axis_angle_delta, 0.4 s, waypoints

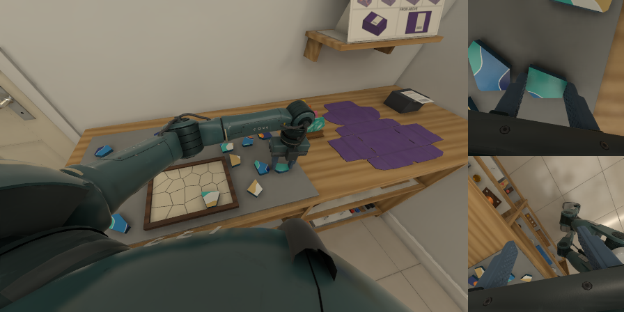R 311 -345 337, -1 0 -100, -96 -27 1, 80. L 502 -17 30, 0 0 -100, 38 -93 0, 49. Base. Head 19 48. Camera 104 26 484, 63 22 -74, 33 -94 0

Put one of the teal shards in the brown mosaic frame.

left position: 0.0 0.0 0.4; gripper: 4.0
head: -0.1 -0.1
